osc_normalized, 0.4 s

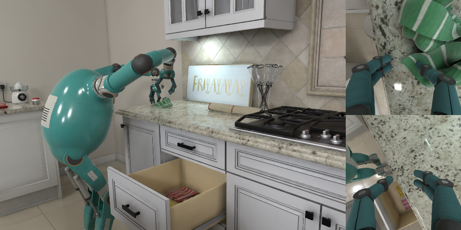R 385 -305 1071, 10 40 -91, 92 -39 -7, 44, tips 0 -31 146, 12 30 147, -12 30 147. L 617 166 933, 0 8 -100, 1 -100 -8, 50, tips 0 35 145, 12 -33 147, -12 -33 147. Base. Camera -569 -1666 1242, 58 79 -19, 80 -60 -3

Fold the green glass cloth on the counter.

[0.000, 0.000, 0.000, 0.000, 0.000, 0.000, 0.30, 0.000, 0.000, 0.000, 0.000, 0.000, 0.000, 0.000, 0.000, 0.000, -0.002, 0.132, -0.006, -0.004, -0.001, 0.000, 0.21, 0.000, 0.000, 0.000, 0.000, 0.000, 0.000, 0.000, 0.000, 0.000, 0.000, 0.000, 0.000]
